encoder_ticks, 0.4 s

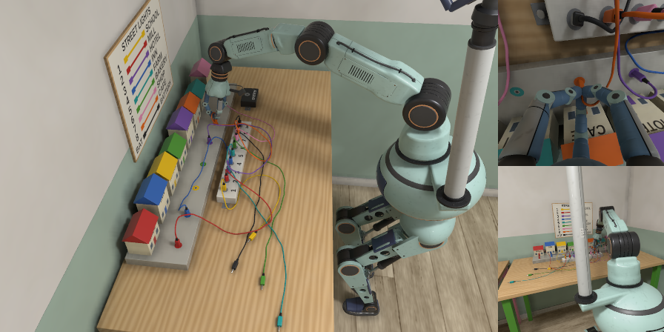R joints 19 55 48 17 63 -81, 647 -178 829, 13 16 -98, 56 80 21, 0, tips 0 -7 144, 7 5 144, -7 5 145. Torso joints 211. Base. Camera 331 1077 1790, 11 -71 -69, -99 -13 -2
2264,2679,2599,2236,2766,1129,0,0,-7,144,7,5,144,-7,5,145,211,0,0,2048

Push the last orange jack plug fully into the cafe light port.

2263,2685,2596,2234,2768,1131,1,0,1,139,-7,-4,135,8,-4,135,210,0,0,2048
